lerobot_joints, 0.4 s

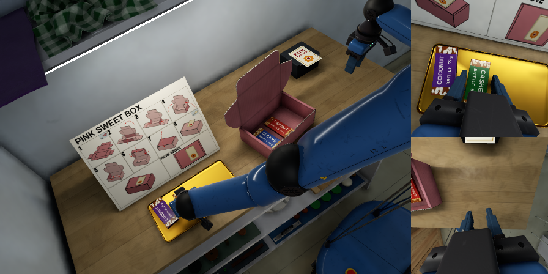R joints 0 -3 110 0 -99 0, 443 -216 161, 14 0 -99, 0 -100 0, 32. L joints 39 34 25 40 -42 -76, 579 493 25, 55 -11 -83, -19 -98 0, 56. Torso joints 845. Base. Camera 82 612 927, 55 -30 -78, -66 -72 -19
{"right_j1.pos": 0.2, "right_j2.pos": -3.1, "right_j3.pos": 110.1, "right_j4.pos": 0.2, "right_j5.pos": -99.1, "right_j6.pos": 0.0, "right_grip.pos": 34, "left_j1.pos": 38.7, "left_j2.pos": 33.6, "left_j3.pos": 24.9, "left_j4.pos": 39.6, "left_j5.pos": -42.2, "left_j6.pos": -75.9, "left_grip.pos": 60, "t1.pos": 845.1, "forward.pos": 0.0, "left.pos": 0.0, "turn_left.pos": 0.0}

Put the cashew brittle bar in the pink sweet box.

{"right_j1.pos": 0.2, "right_j2.pos": -3.1, "right_j3.pos": 110.1, "right_j4.pos": 0.2, "right_j5.pos": -99.1, "right_j6.pos": 0.0, "right_grip.pos": 34, "left_j1.pos": 38.7, "left_j2.pos": 33.8, "left_j3.pos": 24.6, "left_j4.pos": 39.7, "left_j5.pos": -42.1, "left_j6.pos": -76.0, "left_grip.pos": 47, "t1.pos": 845.0, "forward.pos": 0.1, "left.pos": -0.1, "turn_left.pos": 0.0}
